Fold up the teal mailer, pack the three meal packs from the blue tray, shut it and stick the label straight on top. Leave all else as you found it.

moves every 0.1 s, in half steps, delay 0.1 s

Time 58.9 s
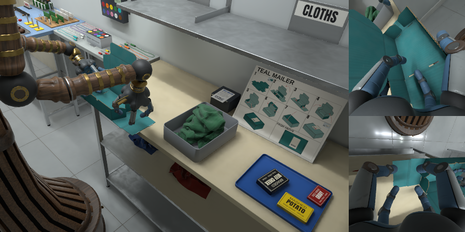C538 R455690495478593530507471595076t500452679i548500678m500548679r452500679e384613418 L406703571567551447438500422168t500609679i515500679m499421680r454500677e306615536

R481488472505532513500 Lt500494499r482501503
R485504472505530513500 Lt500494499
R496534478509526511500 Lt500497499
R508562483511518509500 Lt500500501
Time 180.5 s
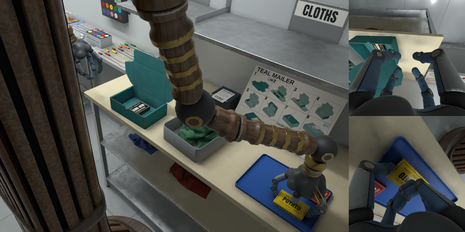C538 R614712395500600501428500570105t500444680i474500612m500569680r516500645e515610398 L403671552535593514407535499050t500535679i535500678m500465679r465500679e377613438

R498462500
R494436501
R489416505e476506496
R470422519
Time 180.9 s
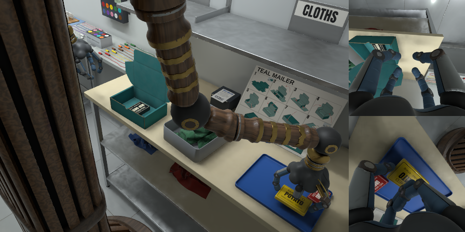C538 R614699396501600500428500569105t500444680i474500612m500569680r516500645e510611396 L403671552535593514406535499050t500535679i535500678m500465679r465500679e377613438

R448440537
R430456553500498502500
R422466561
R417476564
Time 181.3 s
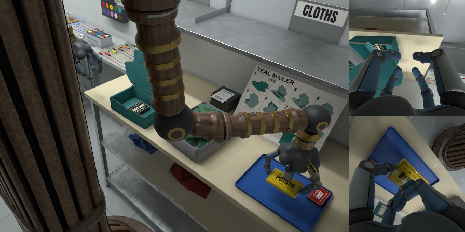C538 R600689407501600499428501569105t500444679i474500612m500569680r516500645e498615385 L403671552535593514407535499050t500535679i535500678m500465679r465500679e377613438

R415484566
R415490568502498502500
R415494568
R415494568
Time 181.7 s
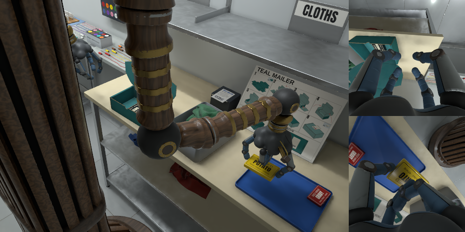C538 R582686422502600499427502568105t500444679i474500612m500569680r516500645e490615371 L403671552535593514407535499050t500535679i535500678m500465679r465500679e377613438

R415494570
R415490568
R417486566502498502500
R419476566
